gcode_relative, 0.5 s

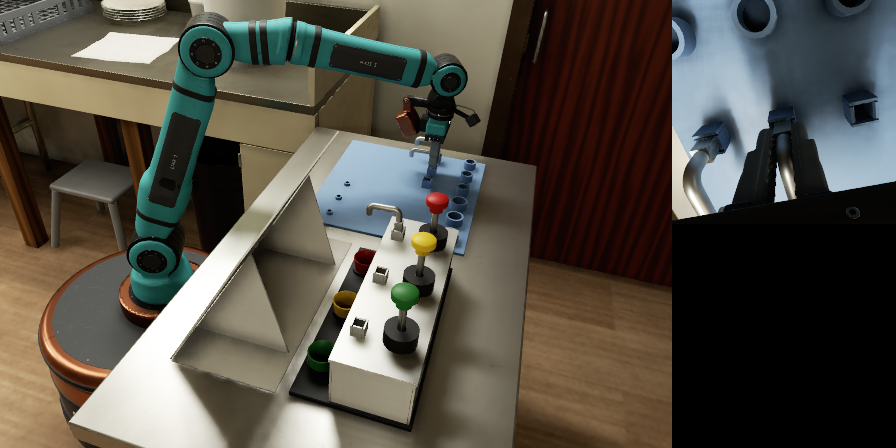R 790 -151 53, 0 0 -100, -56 -83 0, 14. Base. Camera 192 -1305 748, 23 78 -58, 96 -26 3

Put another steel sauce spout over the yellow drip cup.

G91 G1 X0.2 Y0.0 Z24.9 A0.0 B0.0 C0.0 S0.1
